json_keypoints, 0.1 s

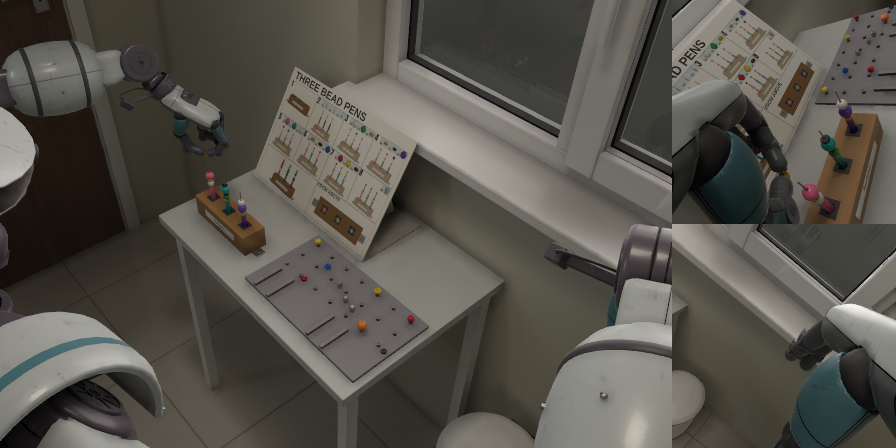R 594 -582 1175, -1 0 -100, 100 0 -1, 119, tips 21 -14 152, 30 130 154, 6 130 155. L 771 394 894, 3 -5 -100, -56 83 -6, 0, tips 24 -44 134, 27 -70 135, 9 -56 80. Base. Camera -16 -640 1823, 57 47 -67, 64 -77 0
{"right": {"points": [595.3, -582.5, 1295.2, 524.7, -582.4, 1175.8, 663.7, -582.4, 1174.6], "thumb": [21.3, -13.6, 151.9], "index": [30.0, 129.6, 153.6], "middle": [5.7, 130.3, 154.5]}, "left": {"points": [767.1, 400.3, 1013.4, 765.5, 402.4, 893.1, 776.8, 385.9, 894.3], "thumb": [24.0, -44.0, 133.6], "index": [27.1, -70.4, 135.2], "middle": [8.7, -55.5, 79.6]}, "base": [0.0, 0.0, 0.000]}

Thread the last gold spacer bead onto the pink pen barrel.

{"right": {"points": [594.9, -582.5, 1295.5, 524.4, -582.4, 1176.0, 663.4, -582.4, 1174.9]}, "left": {"points": [766.1, 398.8, 1009.4, 764.5, 400.9, 889.0, 775.9, 384.5, 890.2], "thumb": [24.8, -47.5, 131.9], "index": [27.8, -67.1, 133.7], "middle": [8.7, -55.6, 79.6]}, "base": [-0.1, 0.0, 0.000]}
